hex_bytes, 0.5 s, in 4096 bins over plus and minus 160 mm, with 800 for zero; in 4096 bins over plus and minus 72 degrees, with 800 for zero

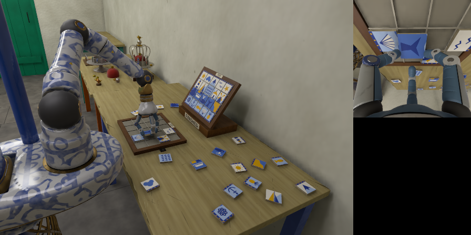R -100 571 924, 12 96 -27, 99 -14 -6, 47, tips 0 -35 147, 31 19 147, -20 11 143. Base. Camera 626, 2 47 88, 100 -4 0

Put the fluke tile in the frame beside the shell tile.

82E7DE88480D80B7FEA6B8007648298828A98347EF80E802800800800
